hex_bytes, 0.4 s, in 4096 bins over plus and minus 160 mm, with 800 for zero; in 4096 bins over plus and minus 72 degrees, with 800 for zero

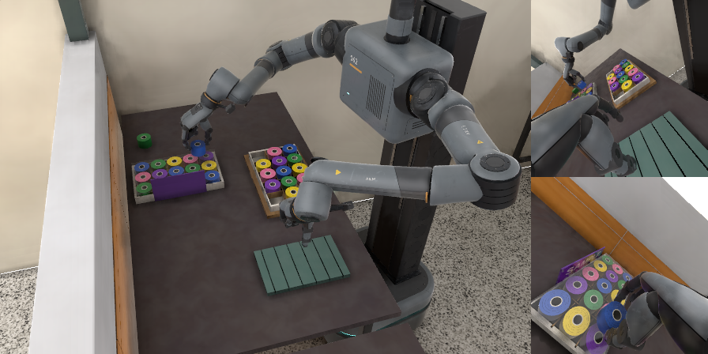R -232 903 1233, -1 100 1, -94 -1 -33, 28, tips 16 14 124, 26 72 125, 6 45 64, -13 42 56. L 73 893 842, 0 100 0, 33 0 -94, 41, tips 17 -7 124, 27 -85 125, 6 -44 74, -13 -40 66. Base. Camera 997, -1 65 76, 100 1 0

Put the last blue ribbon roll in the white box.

D524EE7E58027F65EFDE480080080080080080080080080080080080080080080080080080093B800800800800800800800800800800800800800800800
